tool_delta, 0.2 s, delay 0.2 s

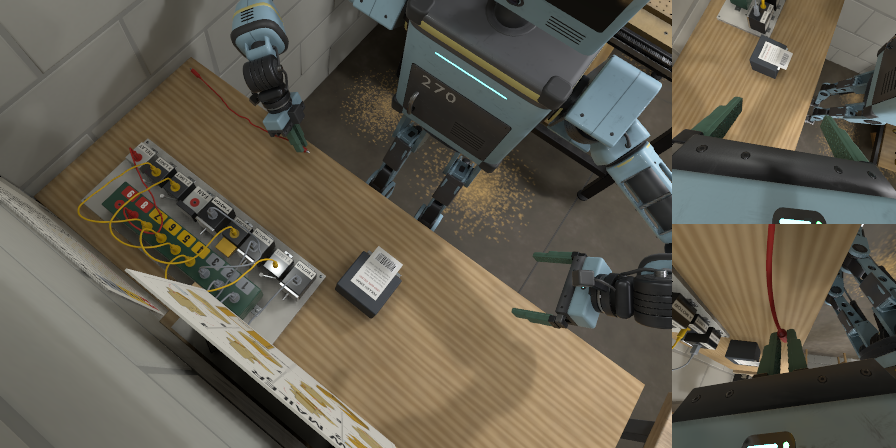R -17 1020 564, 41 83 -38, 40 22 89, 11. L 422 802 168, -52 81 27, 47 1 88, 110. Base. Camera 1140, 7 94 33, 100 -7 0

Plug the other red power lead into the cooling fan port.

R513440438501524454489 L500500500 B500500500
